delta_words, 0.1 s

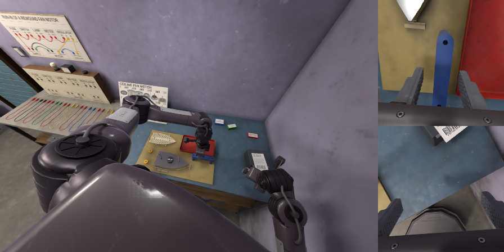R 304 601 169, 20 94 28, 81 0 -59, 110. L 69 720 356, 0 100 0, 21 0 98, 48. Head 36 51. Camera 838, 0 78 63, 100 0 0

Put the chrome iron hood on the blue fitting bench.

R right 0 tipaway 0 L left 33 up 32 near 3 tipaway 0 open 12 E500500
